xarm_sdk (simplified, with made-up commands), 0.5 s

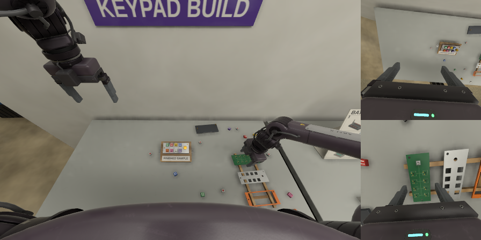R 383 -364 43, 0 1 -100, -100 -8 0, 74. L 431 275 432, 0 0 -100, 0 -100 0, 110. Base. Head 0 51. Camera 131 -1 695, 62 0 -78, 0 -100 0
right.set_servo_cartesian([382.8, -364.0, 43.0, -179.9, 0.3, -85.3])
right.set_gripper_position(572)
left.set_servo_cartesian([431.4, 274.6, 431.8, 180.0, 0.1, 0.0])
left.set_gripper_position(850)
base.move(0.0, 0.0, 0.0)
head.move(0.0, 51.3)

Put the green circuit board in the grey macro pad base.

right.set_servo_cartesian([383.3, -363.1, 26.1, -179.9, 0.3, -85.3])
left.set_servo_cartesian([431.7, 274.7, 431.5, 180.0, 0.0, 0.0])
base.move(-0.1, -0.1, 0.0)
